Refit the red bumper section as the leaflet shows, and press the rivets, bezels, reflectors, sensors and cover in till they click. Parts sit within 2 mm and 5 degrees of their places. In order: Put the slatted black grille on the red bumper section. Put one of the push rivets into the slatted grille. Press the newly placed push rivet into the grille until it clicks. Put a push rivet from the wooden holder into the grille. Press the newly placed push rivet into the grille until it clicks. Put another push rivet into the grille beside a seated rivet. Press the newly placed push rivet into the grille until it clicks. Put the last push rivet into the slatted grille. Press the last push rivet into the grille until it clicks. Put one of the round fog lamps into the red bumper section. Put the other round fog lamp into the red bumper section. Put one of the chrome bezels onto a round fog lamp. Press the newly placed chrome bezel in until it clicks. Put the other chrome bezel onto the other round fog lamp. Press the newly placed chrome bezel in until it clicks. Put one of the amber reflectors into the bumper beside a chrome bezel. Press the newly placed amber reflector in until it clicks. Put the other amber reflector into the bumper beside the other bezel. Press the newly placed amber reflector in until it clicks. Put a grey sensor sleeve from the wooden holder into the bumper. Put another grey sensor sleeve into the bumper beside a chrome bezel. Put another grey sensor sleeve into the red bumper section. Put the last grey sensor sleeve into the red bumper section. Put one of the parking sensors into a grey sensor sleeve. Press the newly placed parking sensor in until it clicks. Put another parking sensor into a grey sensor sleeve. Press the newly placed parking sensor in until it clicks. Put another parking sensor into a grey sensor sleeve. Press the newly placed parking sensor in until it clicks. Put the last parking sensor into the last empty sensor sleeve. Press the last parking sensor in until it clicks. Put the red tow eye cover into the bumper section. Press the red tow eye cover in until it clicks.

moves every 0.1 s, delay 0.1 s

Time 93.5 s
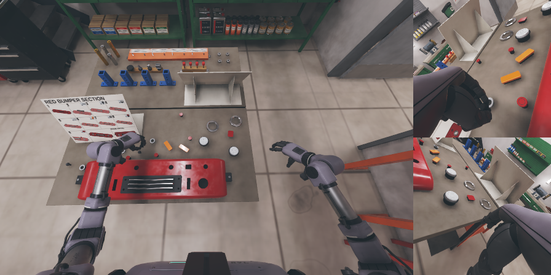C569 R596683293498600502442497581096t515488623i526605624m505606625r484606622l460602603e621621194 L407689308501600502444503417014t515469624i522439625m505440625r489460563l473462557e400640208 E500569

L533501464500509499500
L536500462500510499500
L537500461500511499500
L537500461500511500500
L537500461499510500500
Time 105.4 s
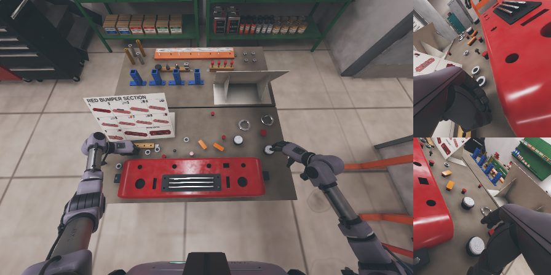C569 R593680294498600502443497582096t515488623i526605624m505606625r484606622l460602603e616619195 L384709307502600501404502473015t515471625i521441625m505442626r489460566l473462559e395630238 E500569

L500486500
L500478500t500496499m500501499r500500498
L500472500
L500466500
L500464499
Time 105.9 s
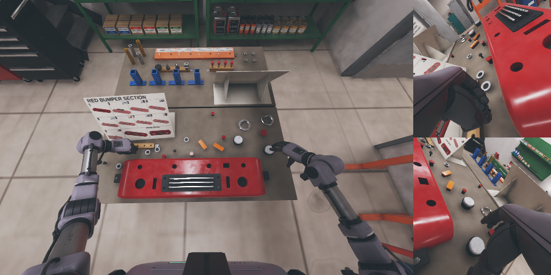C569 R593680294498600502443497582096t515488623i526605624m505606625r484606622l460602603e616619195 L384700307502600502404502473013t515469624i521441625m505441625r489460563l473462557e391629233 E500569

L500470499
L500479500
L501489500
hold
L500500500
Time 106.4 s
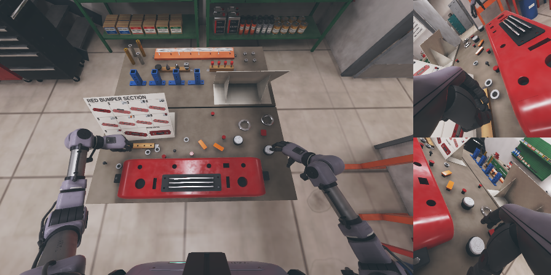C569 R593680294498600502443497582096t515488623i526605624m505606625r484606622l460602603e616619195 L384687307502600502404502473013t515469624i521441625m505440625r489460563l473462557e385626228 E500569

hold
L501500499
L508500492500495500500
L516500484500490500500
L524501475500486500500
